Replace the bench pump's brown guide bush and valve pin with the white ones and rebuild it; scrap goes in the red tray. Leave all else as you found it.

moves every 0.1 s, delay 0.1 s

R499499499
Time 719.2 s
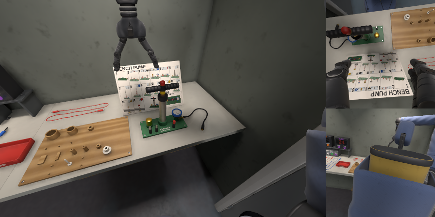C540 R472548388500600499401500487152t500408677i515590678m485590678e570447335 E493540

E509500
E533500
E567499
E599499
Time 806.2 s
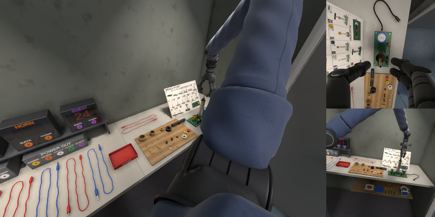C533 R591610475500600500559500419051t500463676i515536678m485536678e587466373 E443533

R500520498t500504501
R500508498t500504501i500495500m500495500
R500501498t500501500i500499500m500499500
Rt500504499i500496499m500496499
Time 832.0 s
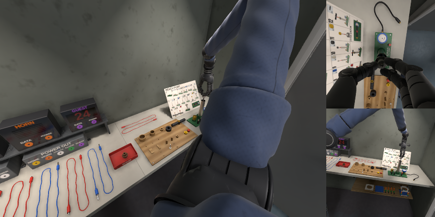C533 R589608476504600502559499419008t500483676i515518677m485509676e583463372 E443533

hold
hold
hold
hold
hold
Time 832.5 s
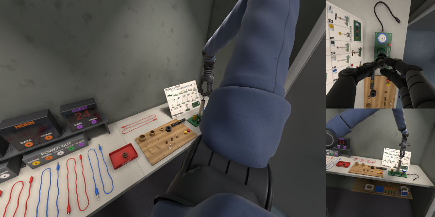C533 R589608476504600502559499419008t500483676i515518677m485509676e583463372 E443533

hold
hold
hold
hold
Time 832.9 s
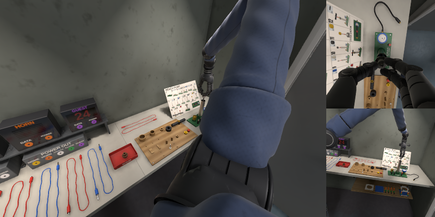C533 R589608476504600502559499419008t500483676i515518677m485509676e583463372 E443533

hold
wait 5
Ri500491497m500502501
hold
hold
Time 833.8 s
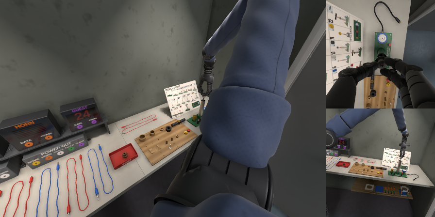C533 R589608476504600502559499419008t500483676i515518677m485509676e583463372 E443533

hold
R500501498
R500498498
R501497499
hold
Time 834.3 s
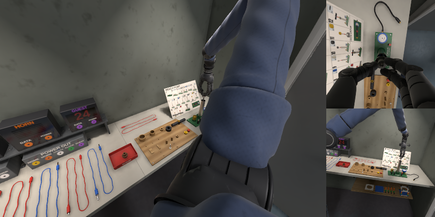C533 R589607476504600502559499419009t500483676i515518677m485510676e583462371 E443533

Rt500505499i500493499m500504502
R500498498m500503501
Rt500503499i500495499
Rm500501500
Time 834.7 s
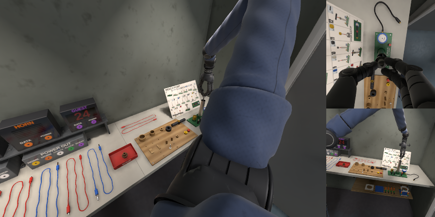C533 R589607476504600502559500419010t500483677i515518678m485513677e583462371 E443533

hold
R501498499496500502500
R501497500493500503500
R501498500495500502500
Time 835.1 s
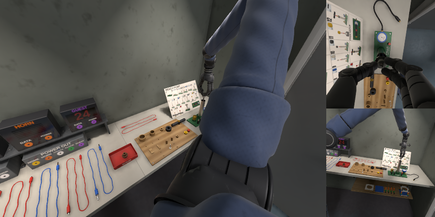C533 R589607476501600497559497420011t500482677i515518678m485513677e582464374 E443533

R501499499
R501499498
R500499498
R500500498
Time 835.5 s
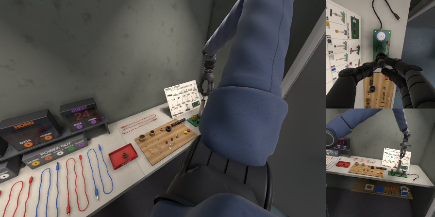C533 R589607476501600495559496420011t500482677i515518678m485513677e582465374 E443533

R500501498
R500502499
Ri500494499m500499500
Rt500505498i500493498
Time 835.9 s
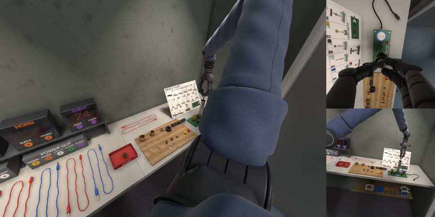C533 R589607477501600495559496420011t500482677i515518678m485513677e582465375 E443533

R501502498t500506498m500498499
Ri500492497
R500502498t500507497m500498499
Ri500491497m500498499
R500499498
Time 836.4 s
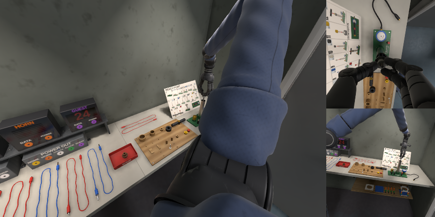C533 R589607477501600495559496420009t500483676i515518677m485511676e582465375 E443533

R500497498t500507498
R501497497t500506498i500492498
R501497496t500503499i500494499m500502501
Ri500495499m500503501
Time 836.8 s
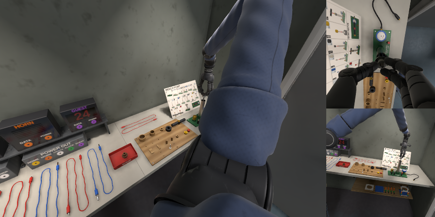C533 R589607476501600495559495420009t500483677i515518678m485510676e582464374 E443533

hold
Rt500503499
hold
hold
hold
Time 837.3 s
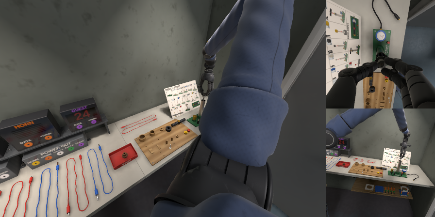C533 R589607476501600495559496420011t500482677i515518678m485512677e582464374 E443533

R500499498
R500500498
R500500499
R500502499
R500503498t500504499i500493498m500499500
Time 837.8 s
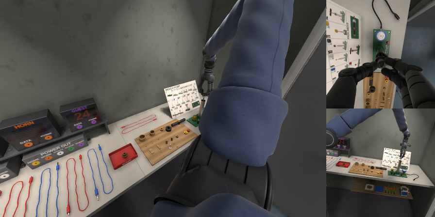C533 R589607476501600495559496420011t500482677i515518678m485512677e582465374 E443533

R500503498t500505498m500498500
Rt500506498i500492498
Rt500507498m500498500
Ri500491497m500498499
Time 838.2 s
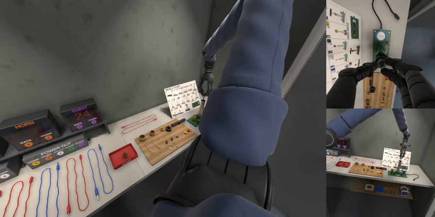C533 R589607476501600495559496420009t500483677i515518678m485511677e582465375 E443533

R500502498500501500500
R500501498500504500500
R501500498500508501500
R501499498500512501500
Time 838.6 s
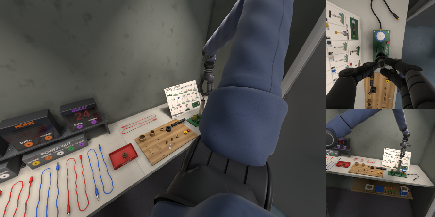C533 R589608476501600495554496416008t500483677i515518678m485509676e583466374 E443533

R501497499500514500500t500504498i500493498m500502501
R500497498500515500500t500503499i500495499m500503501
R500498498500516500500
R501498498500516500500
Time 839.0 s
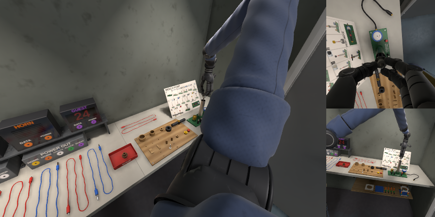C533 R589608476499600495533496406010t500482677i515518678m485511677e587467373 E443533

R502499498500514500500i500494498
R501499500500506500500i500495499
R500498500500497500500
R499498500500490500500
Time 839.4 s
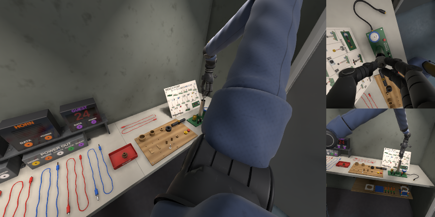C533 R589608476499600495524495403010t500482677i515518678m485512677e589469374 E443533

R498498499500486500500i500495498
R498498497500484500500
R499498496500484500500
R500499496501485500500t500504498i500494498
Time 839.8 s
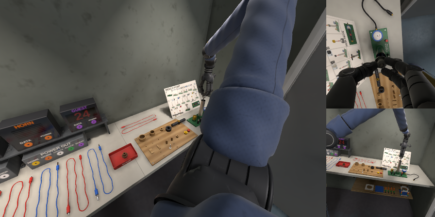C533 R589608476500600495546495411010t500482677i515518678m485512677e584466374 E443533

R501499496501487500500i500495498
R501499498500490500500
R501499499500494500500t500503499
hold
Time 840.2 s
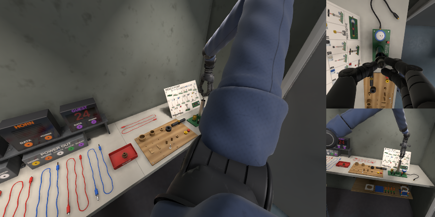C533 R589608476501600495559495419010t500482677i515518678m485512677e582465374 E443533

hold
hold
R500502498
R500507499
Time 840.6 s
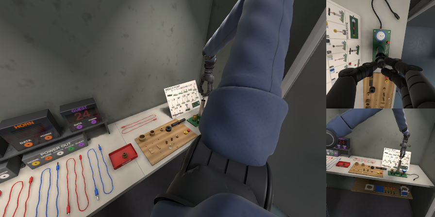C533 R589609476501600495559496419011t500482677i515518678m485512677e582465374 E443533

R500510499
R500509499
R500504498
hold
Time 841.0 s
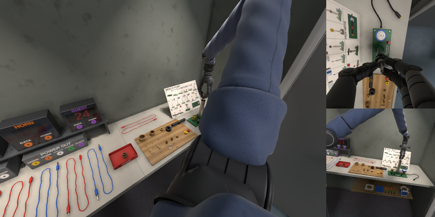C533 R589613475501600495559495419011t500482677i515518678m485512677e583467376 E443533

hold
hold
R500502499
R500506499
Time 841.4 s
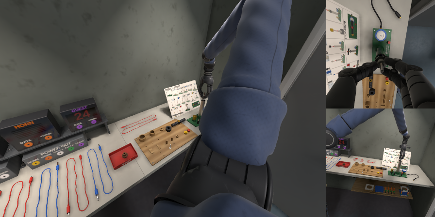C533 R589613476501600495559496419011t500482677i515518678m485512677e583468376 E443533

R500506498
R500503498
R500500498
R501500498
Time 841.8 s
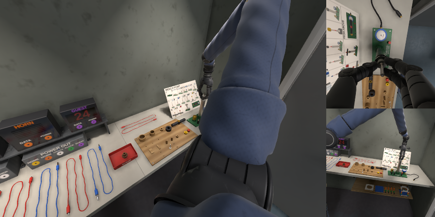C533 R589616475501600495559495419011t500482677i515518678m485512677e583469377 E443533

R501500499
R502499500
R502499498t500504498i500494498
R502500497t500504499i500495499
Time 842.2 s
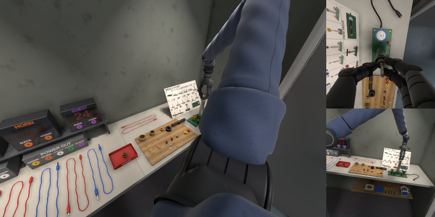C533 R590616476501600495559495419011t500482677i515518678m485512677e584469377 E443533

R500499496
R498498496
R497498497
R496498499
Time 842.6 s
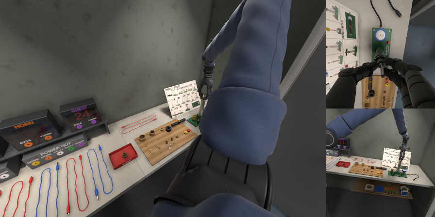C533 R589617475501600495559496419011t500482677i515518678m485512677e584469377 E443533

R497499501
R498499501t500505498i500494498m500499500
R500499501t500505498i500493497
R502499501t500505498i500492497m500498500
